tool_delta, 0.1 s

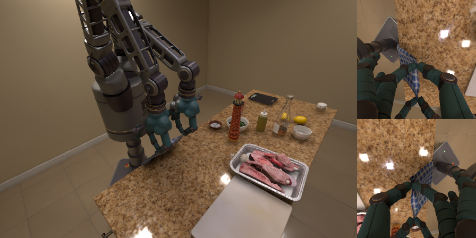R -144 576 663, -12 99 12, -69 -16 70, 0, tips 0 -29 231, 37 124 232, 0 -3 231, -37 125 232. L -8 573 782, -11 99 12, 69 16 -71, 0, tips 0 17 232, 37 -125 232, 0 -10 235, -37 -124 232. Camera 1679, -3 53 84, 100 6 0

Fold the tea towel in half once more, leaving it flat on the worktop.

R501454519508500500500t500514495i500500500m500483490r500500500 L500548520492500499500t500482492i500500500m500528486r500499500
